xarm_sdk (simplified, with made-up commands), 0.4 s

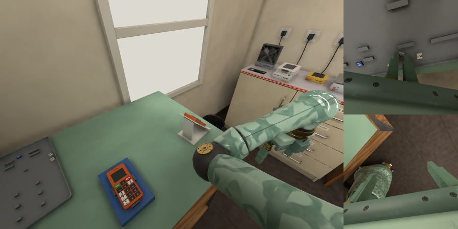R 402 -424 47, 0 0 -100, 2 -100 0, 110. L 565 564 30, 0 0 -100, -10 99 0, 10. Base. Camera 204 -18 461, 75 -17 -63, -21 -98 0
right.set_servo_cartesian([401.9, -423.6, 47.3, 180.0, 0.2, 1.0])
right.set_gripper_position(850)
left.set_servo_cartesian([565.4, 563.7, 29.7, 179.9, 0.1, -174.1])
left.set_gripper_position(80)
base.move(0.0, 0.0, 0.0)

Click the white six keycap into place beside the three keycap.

right.set_servo_cartesian([401.6, -423.7, 47.4, 180.0, 0.1, 1.0])
left.set_servo_cartesian([546.8, 503.2, 65.1, 180.1, 0.0, -179.3])
left.set_gripper_position(1)
base.move(-0.1, 0.1, 0.0)
